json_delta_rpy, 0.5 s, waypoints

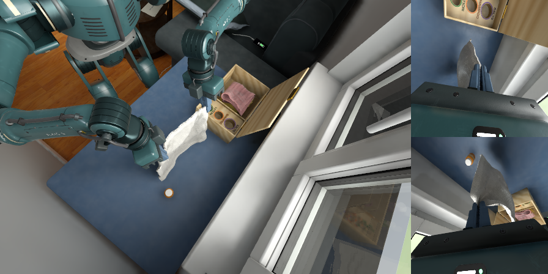R 578 -141 1050, 34 25 -91, -91 34 -25, 3. L 534 62 1038, 37 2 -93, 91 21 37, 3. Base. Camera 693 -198 1576, -15 33 -93, 64 75 17

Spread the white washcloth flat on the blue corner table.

{"right": {"position": {"x": -1.6, "y": -0.5, "z": -23.3}, "rotation": {"roll": -6.3, "pitch": -1.2, "yaw": -0.8}, "grip": 0.00}, "left": {"position": {"x": -3.5, "y": 4.5, "z": -17.6}, "rotation": {"roll": 2.8, "pitch": 0.1, "yaw": 0.6}, "grip": 0.00}, "base": {"forward": 0.0, "left": 0.1, "turn_left": 0.0}}
